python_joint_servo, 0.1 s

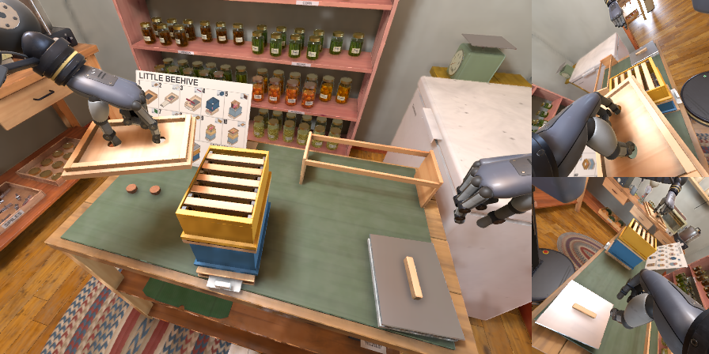R joints -24 70 51 119 115 -97 -47, 323 -387 1071, 0 0 -100, 31 95 0, 9, tips 15 30 125, 15 65 125, 6 43 74, -10 40 66, -21 39 60. L joints 87 47 -64 86 113 -89 -46, 536 196 1131, 0 2 -100, -2 100 1, 38, tips 15 -11 125, 15 -82 126, 6 -45 63, -10 -42 56, -22 -42 51. Torso joints 708. Base. Camera 130 -10 1420, 69 -8 -72, -12 -99 0
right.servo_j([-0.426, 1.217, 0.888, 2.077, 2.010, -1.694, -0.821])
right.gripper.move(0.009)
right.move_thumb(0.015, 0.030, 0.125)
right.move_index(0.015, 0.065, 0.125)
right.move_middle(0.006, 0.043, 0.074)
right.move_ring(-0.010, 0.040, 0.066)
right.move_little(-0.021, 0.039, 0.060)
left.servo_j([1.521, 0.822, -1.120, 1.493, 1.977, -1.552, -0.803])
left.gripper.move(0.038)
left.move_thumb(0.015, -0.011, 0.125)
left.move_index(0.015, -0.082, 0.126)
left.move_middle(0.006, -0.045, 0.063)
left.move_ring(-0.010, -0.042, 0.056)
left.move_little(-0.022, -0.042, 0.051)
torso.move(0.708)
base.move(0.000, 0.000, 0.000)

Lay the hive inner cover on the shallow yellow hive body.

right.servo_j([-0.426, 1.216, 0.889, 2.077, 2.010, -1.695, -0.821])
right.move_index(0.015, 0.064, 0.125)
right.move_middle(0.006, 0.043, 0.073)
left.servo_j([1.528, 0.845, -1.129, 1.618, 1.903, -1.442, -0.570])
left.gripper.move(0.023)
left.move_thumb(0.016, -0.025, 0.123)
left.move_index(0.016, -0.069, 0.125)
left.move_ring(-0.011, -0.042, 0.057)
